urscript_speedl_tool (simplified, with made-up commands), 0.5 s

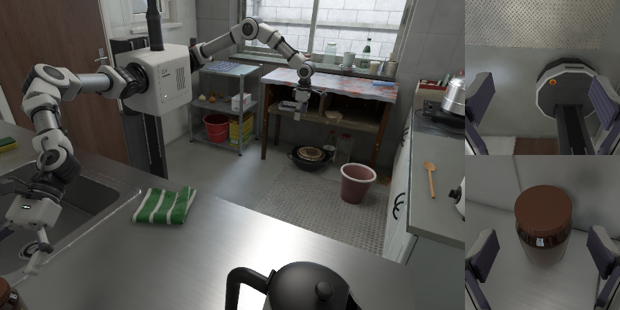R -406 442 349, -13 46 -88, -99 0 15, 91. L 329 536 1302, 0 100 0, -48 0 -88, 96. Camera 582, 0 50 87, 100 -1 0

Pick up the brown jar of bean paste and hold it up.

right: speedl(in_tool([0.028, 0.004, 0.090, 0.00, -0.01, 0.00]), a=5)
right: rq_move(14)
left: speedl(in_tool([0.001, 0.001, 0.000, 0.00, 0.00, 0.00]), a=5)
left: rq_move(0)
